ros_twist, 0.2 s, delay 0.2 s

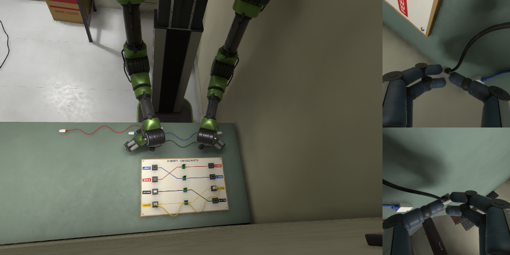R 438 -252 51, 7 -70 -71, 78 -41 47, 5, tips 0 -13 129, 12 14 131, -12 6 130. L 438 238 49, 10 70 -71, -81 -35 -46, 6, tips 0 13 130, 12 -14 131, -12 -7 130. Base. Camera 844 -161 1162, -40 20 -89, 8 98 18

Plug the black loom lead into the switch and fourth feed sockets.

right_twist: {linear: {x: 0.007, y: -0.001, z: 0.014}, angular: {x: 0.03, y: -0.07, z: 0.02}}
right_gripper: {position: 0.000}
right_thumb: {thumb_x: 0.000, thumb_y: 0.009, thumb_z: -0.005}
right_index: {index_x: 0.000, index_y: -0.008, index_z: -0.007}
right_middle: {middle_x: 0.000, middle_y: -0.010, middle_z: -0.005}
left_twist: {linear: {x: 0.014, y: 0.008, z: 0.015}, angular: {x: -0.04, y: -0.09, z: -0.05}}
left_gripper: {position: 0.000}
left_thumb: {thumb_x: 0.000, thumb_y: 0.000, thumb_z: 0.000}
left_index: {index_x: 0.000, index_y: 0.000, index_z: 0.000}
left_middle: {middle_x: 0.000, middle_y: 0.000, middle_z: 0.000}
cmd_vel: {linear: {x: 0.000, y: 0.000}, angular: {z: 0.00}}
